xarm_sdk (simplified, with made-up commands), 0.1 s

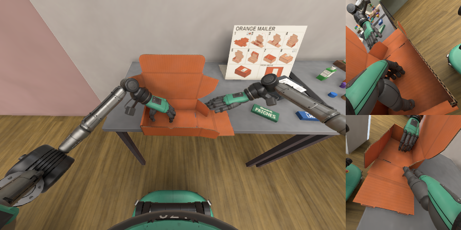R 504 -257 792, -17 11 -98, 24 97 7, 29, tips 55 104 74, 25 143 97, 4 153 102, -18 145 98, -40 122 86. L 475 53 797, 1 0 -100, 2 100 0, 68, tips 15 -5 124, 21 -89 125, 5 -87 125, -13 -88 122, -27 -91 109. Base. Head 0 43. Camera 149 0 1255, 61 0 -79, 0 -100 0
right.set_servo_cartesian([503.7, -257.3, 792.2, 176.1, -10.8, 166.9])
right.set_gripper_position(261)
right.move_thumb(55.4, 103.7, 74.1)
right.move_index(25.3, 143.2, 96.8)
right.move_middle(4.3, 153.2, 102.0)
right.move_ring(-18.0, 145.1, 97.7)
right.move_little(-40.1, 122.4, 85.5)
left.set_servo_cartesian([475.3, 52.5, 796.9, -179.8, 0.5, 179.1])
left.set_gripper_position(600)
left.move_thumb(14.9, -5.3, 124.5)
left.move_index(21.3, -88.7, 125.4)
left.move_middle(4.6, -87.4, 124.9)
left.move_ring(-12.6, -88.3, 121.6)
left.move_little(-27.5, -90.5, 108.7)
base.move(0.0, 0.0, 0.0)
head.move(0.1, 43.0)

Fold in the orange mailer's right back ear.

right.set_servo_cartesian([475.3, -235.9, 804.0, 181.6, -17.9, 162.6])
right.set_gripper_position(263)
right.move_thumb(55.2, 103.5, 75.0)
right.move_index(28.0, 142.8, 96.9)
right.move_middle(4.4, 153.0, 102.2)
right.move_ring(-17.8, 144.4, 98.4)
left.set_servo_cartesian([474.7, 54.7, 785.3, -180.1, 0.1, 179.2])
left.set_gripper_position(468)
left.move_thumb(14.9, -9.8, 124.4)
left.move_index(21.2, -85.6, 125.9)
left.move_middle(3.6, -87.4, 124.8)
left.move_ring(-12.6, -88.5, 121.6)
left.move_little(-27.5, -90.6, 109.1)
